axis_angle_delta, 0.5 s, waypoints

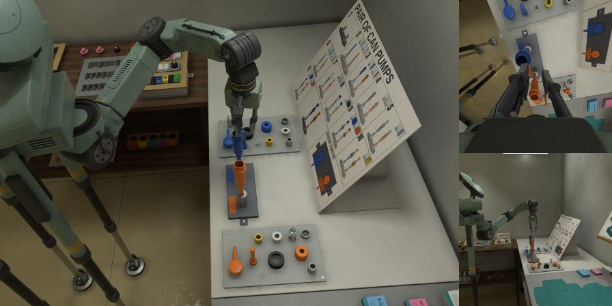R 649 -48 254, 0 -1 -100, 92 -40 0, 24. Base. Camera 505 -793 1053, 8 64 -77, 98 -20 -7

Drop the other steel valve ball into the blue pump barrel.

position: 4.8 10.7 -6.5; rotation: 0.01 0.00 -1.00 30.6
